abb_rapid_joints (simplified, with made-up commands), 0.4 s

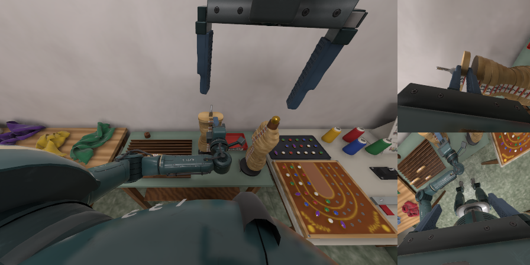R joints 134 13 -85 97 -45 98 -91, 288 15 1340, 0 0 -100, 0 -100 0, 110. L joints 38 18 -73 96 -49 -89 -2, 551 96 1041, 94 33 1, 1 0 -100, 14. Torso joints 503. Base. Head 18 46. Camera 106 25 1432, 66 22 -72, 32 -95 0
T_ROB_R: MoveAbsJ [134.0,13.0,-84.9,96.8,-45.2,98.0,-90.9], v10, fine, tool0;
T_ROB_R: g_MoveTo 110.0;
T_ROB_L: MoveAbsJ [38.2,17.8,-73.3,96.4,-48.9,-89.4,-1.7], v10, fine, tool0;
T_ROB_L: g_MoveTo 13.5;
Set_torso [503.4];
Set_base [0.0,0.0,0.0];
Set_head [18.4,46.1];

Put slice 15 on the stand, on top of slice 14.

T_ROB_L: MoveAbsJ [38.2,17.8,-73.3,96.5,-48.9,-89.5,-1.7], v10, fine, tool0;
T_ROB_L: g_MoveTo 28.5;
